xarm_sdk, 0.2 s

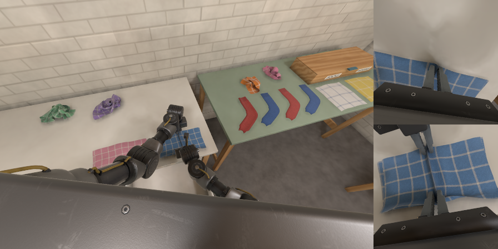R 441 60 817, 46 20 -86, 38 -92 -1, 9. L 560 108 814, 0 0 -100, 38 -92 0, 9. Base. Head 6 57. Camera 117 7 1597, 54 5 -84, 10 -99 0
right.set_servo_cartesian([441.5, 60.1, 816.7, -179.5, -30.4, 22.4])
right.set_gripper_position(68)
left.set_servo_cartesian([559.6, 108.2, 813.8, 179.8, -0.1, 22.6])
left.set_gripper_position(68)
base.move(0.0, 0.0, 0.0)
head.move(5.7, 57.2)

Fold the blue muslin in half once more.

right.set_servo_cartesian([441.8, 59.0, 812.7, -179.6, -29.9, 22.4])
right.set_gripper_position(57)
left.set_servo_cartesian([559.3, 108.6, 809.7, 179.9, 0.1, 22.6])
left.set_gripper_position(58)
head.move(5.8, 57.3)
